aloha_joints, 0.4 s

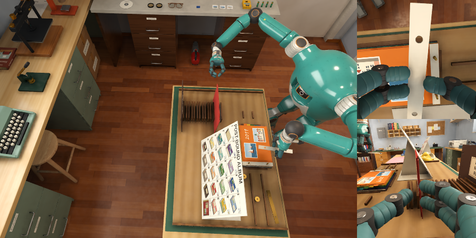R joints 114 93 -115 89 -142 -61 -39, 586 -273 939, 39 92 -1, 92 -39 -1, 8, tips 0 -13 146, 12 12 147, -12 11 146. L joints 144 81 -102 98 -65 93 103, 510 283 959, -6 3 -100, 49 87 -1, 14, tips 0 16 129, 12 -15 130, -12 -15 131. Torso joints 347. Base. Camera 1105 492 2002, -16 -45 -88, -95 32 0
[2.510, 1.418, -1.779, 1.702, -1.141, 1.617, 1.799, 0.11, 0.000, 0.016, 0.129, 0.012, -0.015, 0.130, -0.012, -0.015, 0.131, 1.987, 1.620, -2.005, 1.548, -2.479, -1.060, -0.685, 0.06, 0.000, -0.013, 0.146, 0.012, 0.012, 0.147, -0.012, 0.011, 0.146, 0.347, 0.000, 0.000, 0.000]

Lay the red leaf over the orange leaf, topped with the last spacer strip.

[2.506, 1.411, -1.785, 1.694, -1.137, 1.612, 1.919, 0.00, 0.000, 0.014, 0.128, 0.012, -0.012, 0.129, -0.012, -0.013, 0.130, 1.987, 1.620, -2.005, 1.547, -2.478, -1.061, -0.685, 0.06, 0.000, -0.013, 0.146, 0.012, 0.012, 0.146, -0.012, 0.012, 0.146, 0.347, 0.000, 0.000, 0.000]
